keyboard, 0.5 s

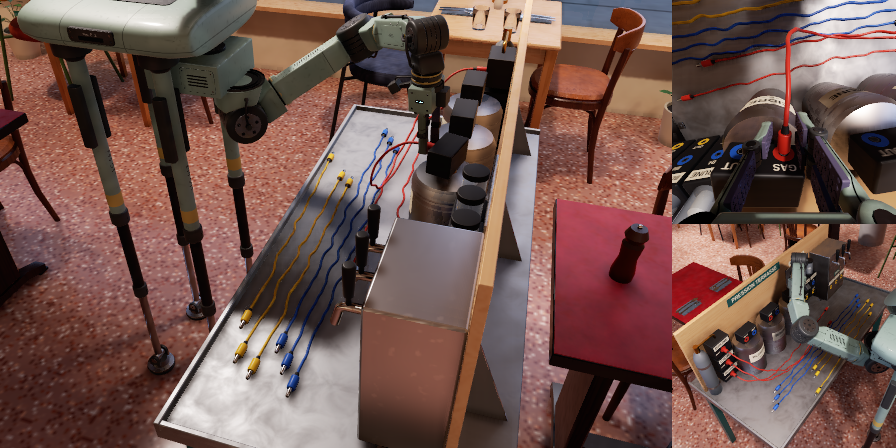R 200 659 1142, 9 100 2, 45 -5 89, 28. Base. Camera 922, 0 62 79, 100 0 0

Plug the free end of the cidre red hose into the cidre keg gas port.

> d2 r1 k1 e5 l2
